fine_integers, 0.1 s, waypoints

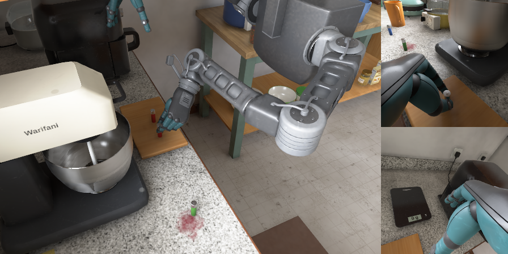R 575 -53 303, 10 13 -99, 72 -69 -2, 96, tips 15 -12 123, 21 106 124, 4 106 125, -13 107 122. L 564 123 53, 54 -22 -82, -36 -93 1, 3, tips 15 -33 124, 16 -58 125, 7 -45 63, -10 -43 56. Camera 756 766 669, -30 -67 -68, -91 41 0
57504,-5280,30321,-28081,-12014,-2241,9600,1493,-1202,12307,2112,10563,12425,394,10632,12533,-1256,10667,12163,56377,12262,5343,28336,-5227,8985,303,1500,-3329,12400,1586,-5775,12516,675,-4489,6267,-998,-4324,5572

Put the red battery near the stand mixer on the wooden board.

57508,-5283,30321,-28082,-12020,-2243,9600,1492,-1200,12307,2112,10562,12425,393,10631,12533,-1256,10666,12164,56389,12281,5384,28336,-5220,8981,0,1600,-3729,12300,1686,-5375,12416,672,-4510,6319,-998,-4270,5674
